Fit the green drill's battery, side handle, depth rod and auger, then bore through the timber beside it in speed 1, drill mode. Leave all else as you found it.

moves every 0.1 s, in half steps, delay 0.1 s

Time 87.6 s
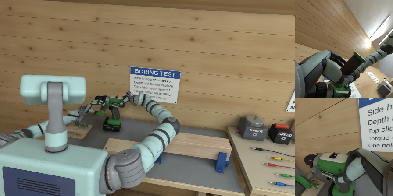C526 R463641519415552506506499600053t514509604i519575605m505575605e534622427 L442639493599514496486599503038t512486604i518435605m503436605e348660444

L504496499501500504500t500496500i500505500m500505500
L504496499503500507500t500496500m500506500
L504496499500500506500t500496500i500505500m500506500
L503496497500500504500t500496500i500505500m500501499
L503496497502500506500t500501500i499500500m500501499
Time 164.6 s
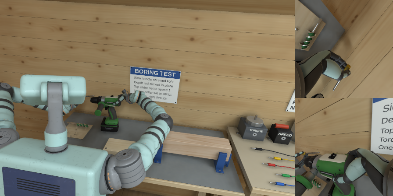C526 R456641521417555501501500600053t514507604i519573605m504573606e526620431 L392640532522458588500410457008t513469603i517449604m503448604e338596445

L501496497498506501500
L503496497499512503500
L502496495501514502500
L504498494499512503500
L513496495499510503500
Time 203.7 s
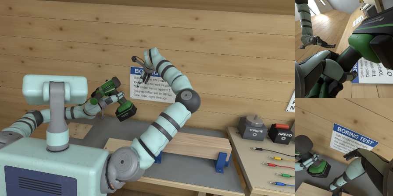C526 R499590480470595502540510591081t513491604i518587605m504587605e539571396 L467619505536498593425559530034t528485603i518433605m504444603e360640456

R500462403481526447500 L526452451486512469500e534526499
R501462405480526450500 L526452453486512469500e537526496
R500468418483522457500e457456483 L526454453484512472500e541528494
R498476436487516467500e464470491 L526458453484514472500e543530494
R498486458490510476500e471480497 L526464457486512471500e544530491
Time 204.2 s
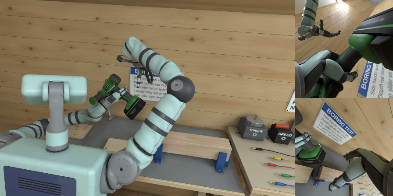C526 R502583458509599490561502579081t513491604i518587605m504587605e529558386 L475609493547495588453583530035t527487603i518434605m504445603e372652454

R499490475494506485500e482490503 L524468463486512471500e546532486
R497494486 L522472463484512472500e545532482
L519478462485512474500e544530480
R495494493 L518480463487510473500e543530479
L518482465485510474500e544528476
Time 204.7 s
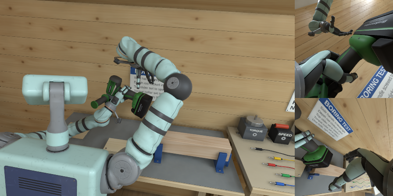C526 R502582455515598487563501577081t513491604i518587605m504587605e527556386 L481605483554489584483596524035t524488603i518436605m504445603e386663448

L517482467485512474500e545526473
L518484469487512473500e543522472
L518486469485510474500e542518470
L517486467485510474500e542516470
L515486473487510477500e535512475
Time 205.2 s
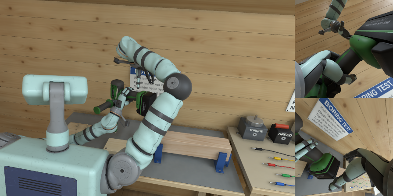C526 R502582455515598487563501577081t513491604i518587605m504587605e527556386 L487603475558481579514598513036t520489604i518436605m504445603e399670439

L511486478489506483500e527508481
L505486485492504490500e517502489
L501488491493502499500e509500494
L499488496494500502500e504498499
Le501498502
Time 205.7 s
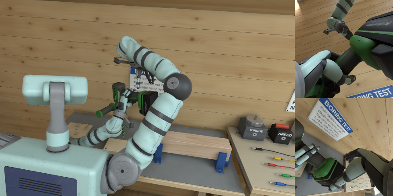C526 R502582455515598487563501577081t513491604i518587605m504587605e526556386 L489603472559479578524597508036t518489604i518437605m504445603e404671436

hold
Lt500459488m500509496
hold
hold
R493494494 L494486496
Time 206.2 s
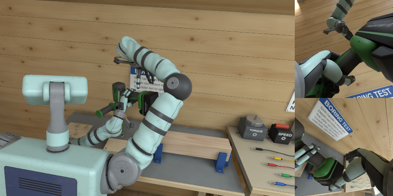C526 R502582455515598487563501577081t513491604i518587605m504587605e527556386 L489603472560479578524597508036t515489603i518437605m503445603e404671436

R491494493 L491486495
hold
hold
hold
L499486496494500502500
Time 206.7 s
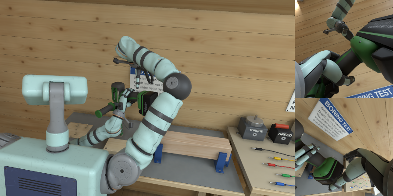C526 R502582455515598487563501577081t513491604i518587605m504587605e526556386 L489603472559479578524597508036t515489603i518437605m503445603e403671436

Rt500499500i500502500m500501500
Rt500493497i500509496m500505497
Rt498486492i500516491m500513493 L497488497497500503500
Rt500482488i500517489m500518489
Rt499485488i500517487m500518488 L497488497
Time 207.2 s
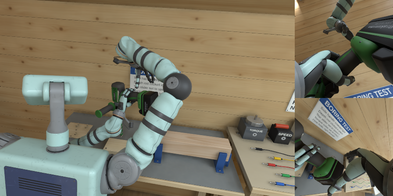C526 R502582455515598487563501577081t512478597i518600599m504599599e526556386 L489603472560479578524597508036t515489603i518437605m503445603e403671435

Rt499491492
Rt500496496
Rt501498498
R495494493
R494488491 L496480495e504498494
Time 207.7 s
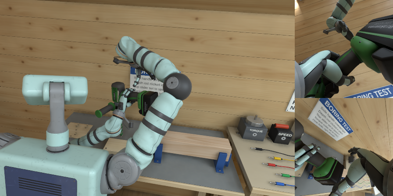C526 R502582455515598487563501577081t512469589i518610590m504611591e526556386 L489603472560479578524597508036t515489603i518437605m503445603e403671435

R494476490e491478495 L497466493e513488480
R495460487502500499500e487460488 L496452491e515472468
R495446487e485450489 L496440489e515460466
R494442490e482448492 L496434491497500503500e516452470
R495446493e483452496 L497438497e512450476
